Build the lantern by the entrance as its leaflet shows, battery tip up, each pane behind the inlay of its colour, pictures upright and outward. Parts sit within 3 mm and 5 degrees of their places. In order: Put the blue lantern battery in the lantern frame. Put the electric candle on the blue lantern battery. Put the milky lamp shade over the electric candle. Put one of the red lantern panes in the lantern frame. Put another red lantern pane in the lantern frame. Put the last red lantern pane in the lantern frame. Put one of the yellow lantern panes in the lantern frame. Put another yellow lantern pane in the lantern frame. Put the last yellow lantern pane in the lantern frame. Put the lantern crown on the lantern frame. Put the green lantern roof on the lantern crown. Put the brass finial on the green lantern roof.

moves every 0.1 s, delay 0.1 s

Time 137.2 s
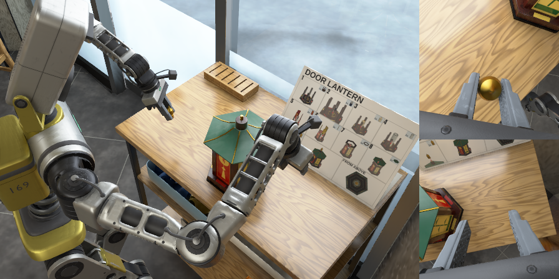C548 R558712422530591530570500428051e499690354 L471748506541591493484500401026e393686554

L539465476
L539466475500498500500e540480477
L539466475e538479474
L539465475500498499500
L539465476
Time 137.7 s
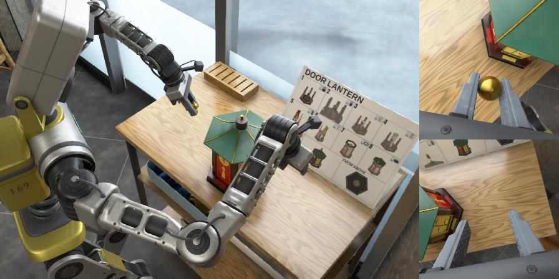C548 R558713422530591530570500428051e499690354 L493729492541591494487500401026e416676543

L539466476500498499500
L539466475
L540469475500498500500
L540474475
L535484478500499499500
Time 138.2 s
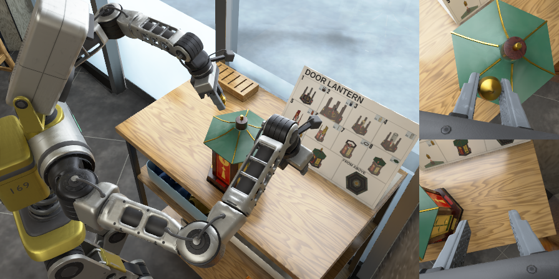C548 R558712422530591530570500428051e499690354 L515711478541591496490500400026e433668523

L527494483
L517504491501499499500
L509509496
L504509499500499499500
L501506500
